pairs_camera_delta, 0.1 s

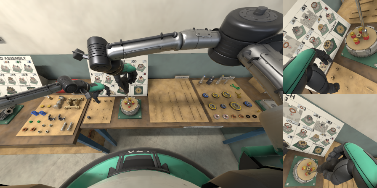R -82 -53 449, 0 63 77, 34 -73 59, 25, tips 15 27 124, 21 66 125, 3 67 125, -12 61 122, -28 63 110. L -239 23 596, 0 64 77, -56 64 -53, 60, tips 15 -9 124, 23 -84 126, 6 -84 125, -10 -41 66, -21 -39 59. Base. Head -3 51. Camera 593, 0 -62 -78

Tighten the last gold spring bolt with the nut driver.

R: position x=+1 y=-2 z=+1 rotation rx=+0.3 ry=+19.8 rz=+23.3 grip=-15 thumb thumb_x=+3 thumb_y=+24 thumb_z=-8 index index_x=-1 index_y=-13 index_z=-4 middle middle_x=+0 middle_y=-8 middle_z=-2 ring ring_x=+0 ring_y=+0 ring_z=+0 little little_x=+0 little_y=-1 little_z=+0 | L: position x=+0 y=-1 z=+0 rotation rx=+0.1 ry=+0.0 rz=+0.0 grip=+1 thumb thumb_x=+0 thumb_y=+0 thumb_z=+0 index index_x=+0 index_y=+0 index_z=+0 middle middle_x=+0 middle_y=+0 middle_z=+0 ring ring_x=+0 ring_y=+0 ring_z=+0 little little_x=+0 little_y=+0 little_z=+0 | base forward=+0 left=+0 turn_left=+0.0 | head pan=-0.1 tilt=-0.1
